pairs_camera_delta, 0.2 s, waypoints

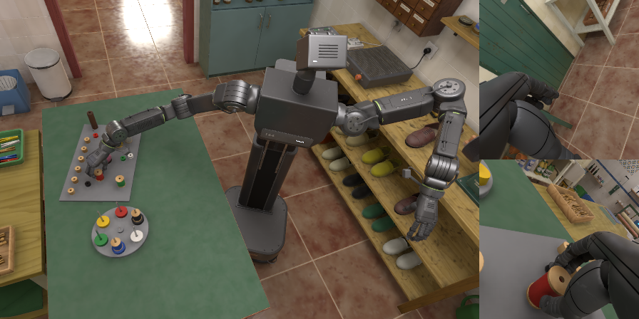R -583 57 1263, -25 68 69, -65 41 -64, 27, tips 13 20 104, 20 60 105, 5 59 105, -8 34 53, -17 33 48. L 533 202 968, -12 59 79, 18 -77 61, 81, tips 13 10 103, 18 -89 104, 3 -90 105, -11 -90 102, -24 -88 86. Base. Camera 1156, 12 -60 -79

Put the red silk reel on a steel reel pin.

R: position x=+14 y=+0 z=-29 rotation rx=+0.2 ry=-0.9 rz=-1.2 grip=-15 thumb thumb_x=+1 thumb_y=+11 thumb_z=-2 index index_x=+0 index_y=-7 index_z=-1 middle middle_x=+0 middle_y=-6 middle_z=-1 ring ring_x=+0 ring_y=+0 ring_z=-2 little little_x=+1 little_y=+1 little_z=-2 | L: position x=+0 y=+0 z=+0 rotation rx=+0.0 ry=-0.1 rz=+0.0 | base forward=+0 left=+0 turn_left=+0.0
